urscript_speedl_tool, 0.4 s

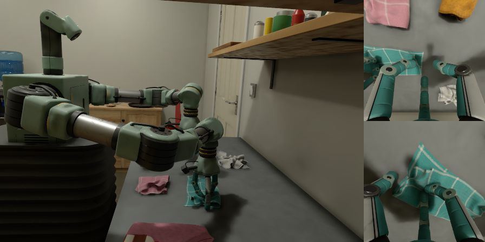R 99 428 802, 0 100 0, -4 0 100, 43, tips 0 -69 147, 8 4 146, -8 4 146. L 43 329 997, 0 100 0, -57 0 82, 40, tips 0 28 146, 24 -14 147, -24 -14 147. Base. Camera 443, 1 20 98, 100 -4 0

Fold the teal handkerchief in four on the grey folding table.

speedl(in_tool([0.003, 0.011, 0.002, 0.00, 0.00, 0.00]), a=5) # right
rq_move(177) # right
set_thumb([0.000, 0.000, 0.000]) # right
set_index([0.000, 0.000, 0.000]) # right
set_middle([0.000, 0.000, 0.000]) # right
speedl(in_tool([0.000, 0.000, 0.000, 0.00, 0.00, 0.00]), a=5) # left
rq_move(183) # left
set_thumb([0.000, 0.000, 0.000]) # left
set_index([0.000, 0.000, 0.000]) # left
set_middle([0.000, 0.000, 0.000]) # left
set_base([0.000, 0.000, 0.000])
